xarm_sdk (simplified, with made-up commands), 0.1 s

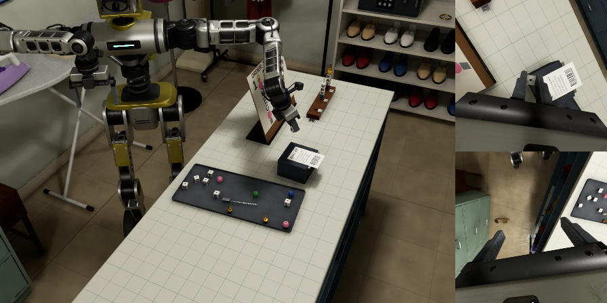R 357 -69 332, 0 0 -100, 0 100 0, 110. L 315 591 150, -13 40 -91, 95 32 0, 17. Base. Camera 1580 311 1113, -77 2 -64, 6 100 -4
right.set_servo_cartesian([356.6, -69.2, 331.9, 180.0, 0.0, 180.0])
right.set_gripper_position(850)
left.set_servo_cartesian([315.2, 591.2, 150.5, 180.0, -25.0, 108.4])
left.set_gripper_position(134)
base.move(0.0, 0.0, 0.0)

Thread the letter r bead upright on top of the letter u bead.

right.set_servo_cartesian([356.7, -69.2, 331.9, 180.0, 0.0, 180.0])
left.set_servo_cartesian([265.6, 619.4, 152.8, 179.9, -25.1, 115.4])
left.set_gripper_position(87)
